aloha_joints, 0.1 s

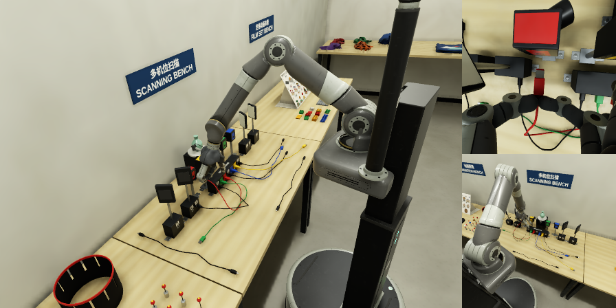R joints -18 46 12 100 -5 23 94, 602 328 141, 16 25 -95, 27 -94 -20, 0, tips 0 -14 157, 30 116 164, 0 9 160, -30 115 164. Torso joints 877. Base. Camera -272 1027 956, 60 -60 -52, -74 -67 -8
[-0.315, 0.807, 0.213, 1.739, -0.087, 0.404, 1.646, 0.00, 0.000, -0.014, 0.157, 0.030, 0.116, 0.164, 0.000, 0.009, 0.160, -0.030, 0.115, 0.164, 0.877, 0.000, 0.000, 0.000]

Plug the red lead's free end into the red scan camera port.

[-0.332, 0.804, 0.199, 1.744, -0.085, 0.389, 1.661, 0.00, 0.000, -0.012, 0.157, 0.030, 0.113, 0.166, 0.000, 0.005, 0.157, -0.030, 0.113, 0.166, 0.877, 0.000, 0.000, 0.000]
